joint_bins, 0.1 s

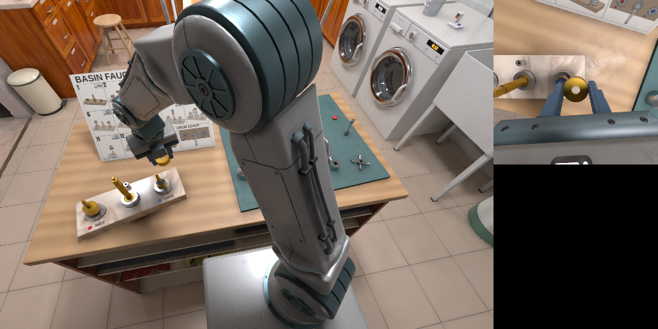R joints -41 18 -2 113 -6 38 24, 444 300 161, 20 7 -98, 34 -94 0, 38. Torso joints 540. Base. Camera -4 137 682, 58 -11 -80, -19 -98 0

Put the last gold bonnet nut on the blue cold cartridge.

124 132 129 129 126 123 132 64 128 128 128 128
